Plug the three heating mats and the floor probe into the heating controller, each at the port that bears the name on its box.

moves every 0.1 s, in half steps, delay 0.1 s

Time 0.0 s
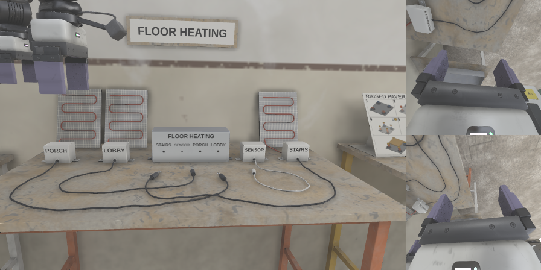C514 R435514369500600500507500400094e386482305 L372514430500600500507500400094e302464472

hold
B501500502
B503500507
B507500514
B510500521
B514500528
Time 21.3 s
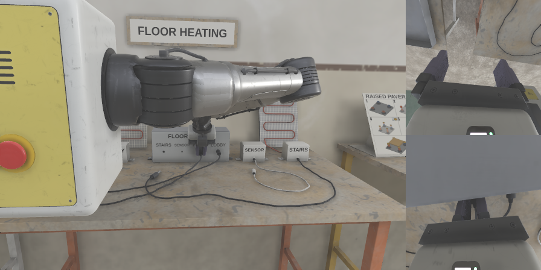C514 R495579485497591541600500508014e555509416 L325514426500600500600500509094e284464356

hold
hold
R500492517
R500496508506500500500
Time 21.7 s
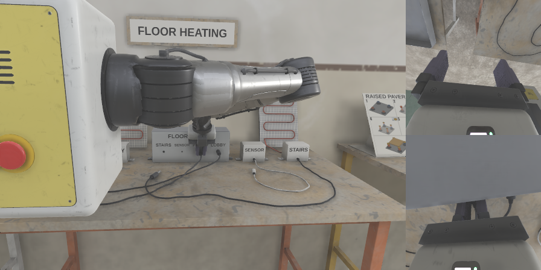C514 R495579485497591541600500508014e555509417 L325514426500600500600500509094e284464356

R500498503503500500500
R500500497500500500500
hold
hold
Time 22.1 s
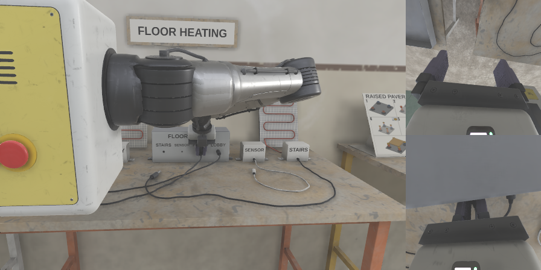C514 R495579485497591542600500508014e555509416 L325514427500600500600500509094e284464356

hold
R501500496499500501512
hold
hold
R500500497
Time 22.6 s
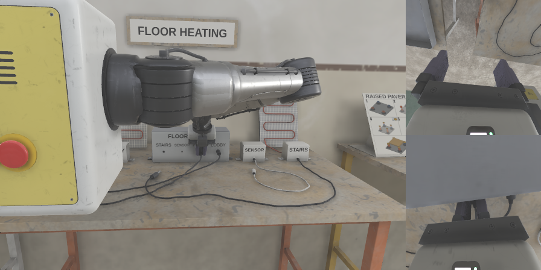C514 R495579485496591542600500508018e556509416 L325514427500600500600500509094e284464356

hold
hold
hold
hold
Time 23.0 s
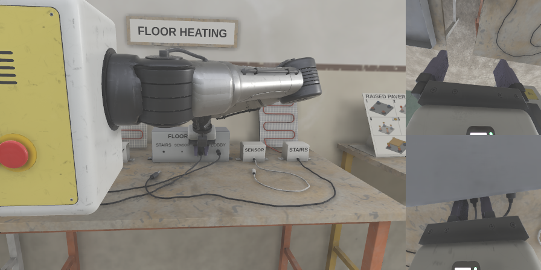C514 R495579485496591542600500508026e556509416 L325514427500600500600500509094e284464356

R506480494
R514460489
R537448481501502499500
R558452471500504500500
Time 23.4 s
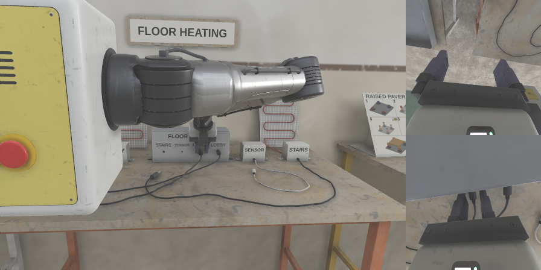C514 R497575484496591542600500508026e557508413 L325514427500600500600500509094e284464356

R580460462500508500500
R593472455500510500500
R601486452500514500500
R604498455500514500500
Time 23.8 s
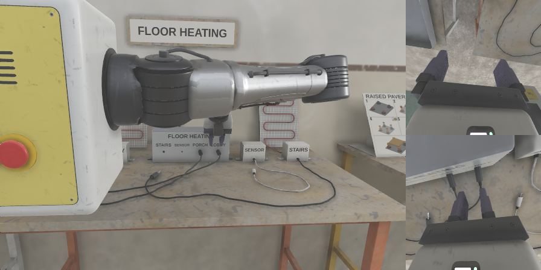C514 R514566475499591542600500502026e569509392 L325514427500600500600500509094e284464356

R602510456499514499500
R598520458499514499500
R584530463500514500500
R565536473500514500500
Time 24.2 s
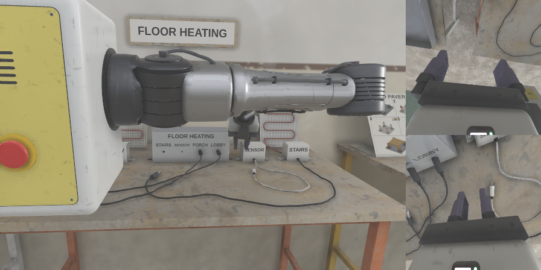C514 R533567467503591542600500493026e573513378 L325514427500600500600500509094e284464356

R540536484500510500500
R520530492500508500500
R506520497
hold
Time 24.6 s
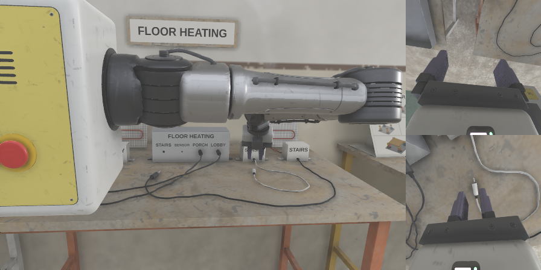C514 R543575463506591541599500485026e574515371 L325514427500600500600500509094e284464356

hold
hold
R500522500
R499544501
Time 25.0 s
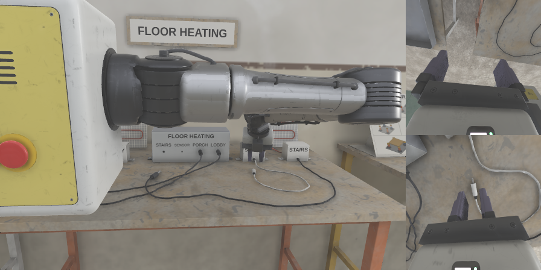C514 R543576463506591541599500485026e574515371 L325514427500600500600500509094e284464356

R499554501
R501548501501500499500
R501536499
R500520500
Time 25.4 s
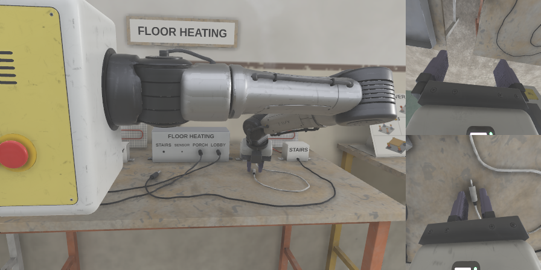C514 R543586463507591542599500485026e573515375 L325514427500600500600500509094e284464356

R500508500
hold
hold
R500500500500500500474
hold
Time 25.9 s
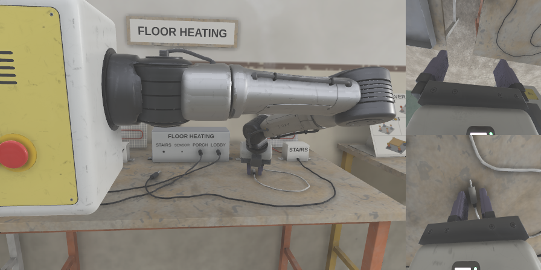C514 R543588463507591542599500485026e573516376 L325514427500600500600500509094e284464356

hold
hold
hold
hold
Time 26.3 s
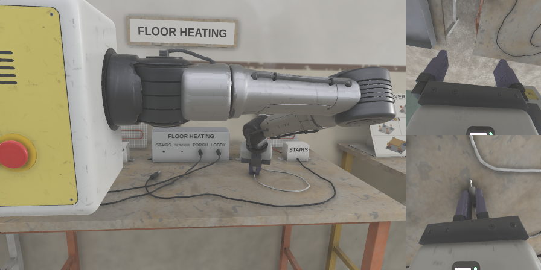C514 R543588463507591542599500485012e573516376 L325514427500600500600500509094e284464356

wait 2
R497486500
R493468501
R480452503500496500500
R463446505500494500500
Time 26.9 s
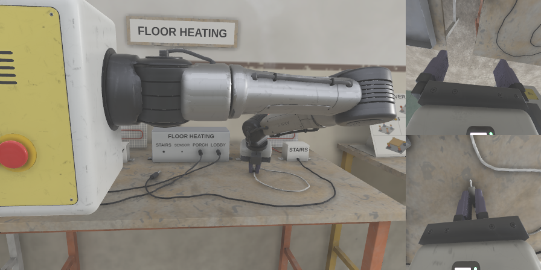C514 R542585463507591542599500485011e573515375 L325514427500600500600500509094e284464356

R440448508500492500500
R422456509500492500500
R414466511500492500500e489480552 Le500500500
R409474513500490500500
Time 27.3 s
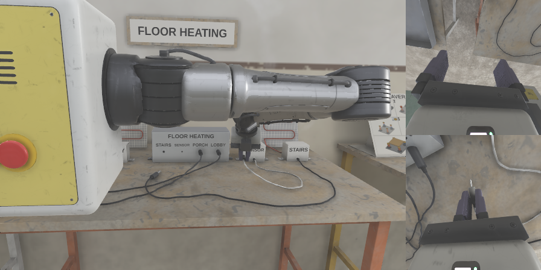C514 R531574464505591542599499490011e573514378 L325514427500600500600500509094e284464356

R409480516500490500500
R406492513499490501500
R406496516499490501500
R405500517500490500500
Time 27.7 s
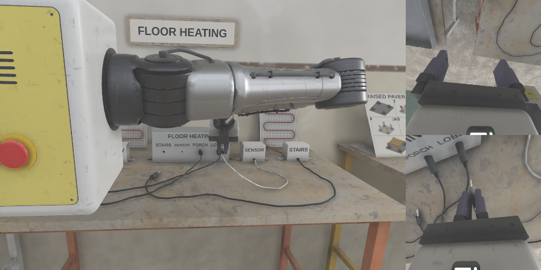C514 R512570467502591542600499496011e568510393 L325514427500600500600500509094e284464356

R408506520500490500500
R409512521500490500500e449486583
R413516526501492501500e448488578
R422520529501492501500
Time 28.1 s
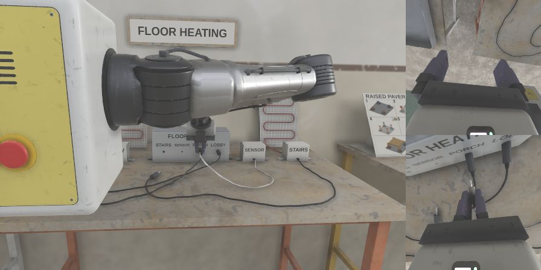C514 R493572471499591542600499504011e559507410 L325514427500600500600500509094e284464356

R440524527
R459526526500496500500
R478520521
R491514514
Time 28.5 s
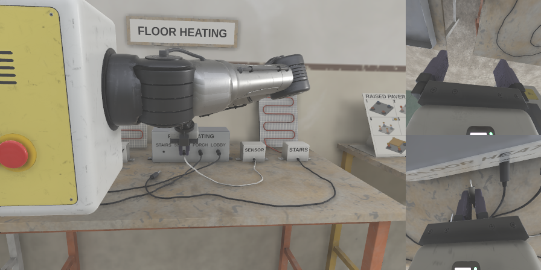C514 R479577478497591542600500508011e549508424 L325514427500600500600500509094e284464356

R498506507
hold
hold
R501498504
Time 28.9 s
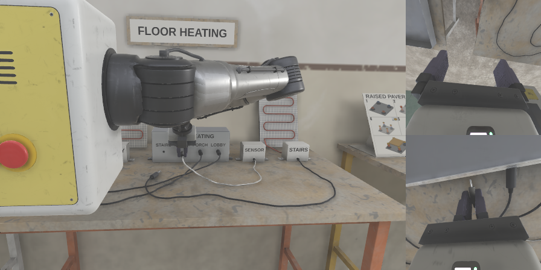C514 R478578479497591542600500508011e548508424 L325514427500600500600500509094e284464356

R500498508
R498498513
R498498513
R500498514
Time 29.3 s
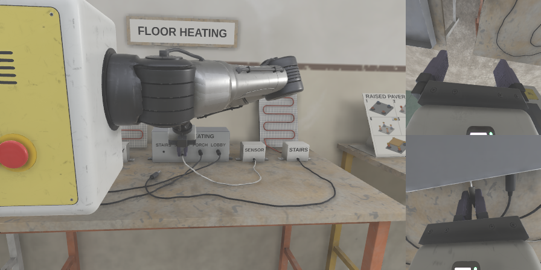C514 R478578481497591542600500508011e548508425 L325514427500600500600500509094e284464356

R500498517
R498496521503500500500
R498494527506500500500
R500492528
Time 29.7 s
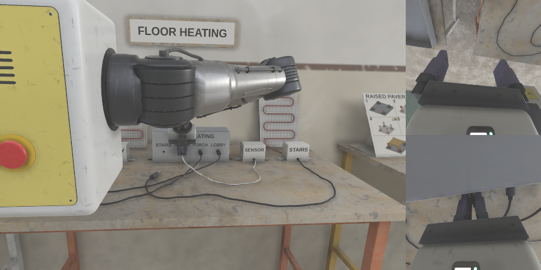C514 R478578483497591542600500508011e547508426 L325514426500600500600500509094e284464356

R498492533
R498492535507502502500
R499490534
R500490528508500500500
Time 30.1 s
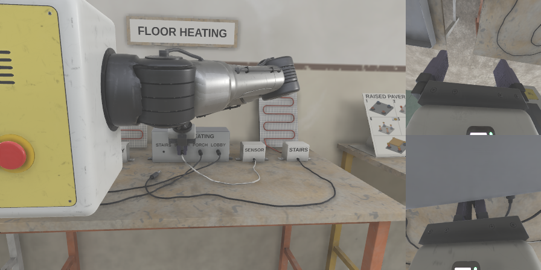C514 R478578484497591541600500508011e546508427 L325514426500600500600500509094e284464356

R501490527
R500494520506500500500
R501496510
R501498504503500500500
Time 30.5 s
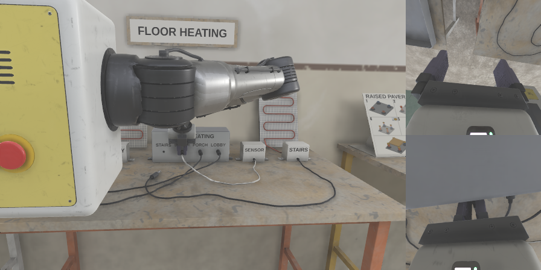C514 R478578484497591541600500508011e546508427 L325514426500600500600500509094e284464356

R501500499
R501500496500500500500
hold
hold
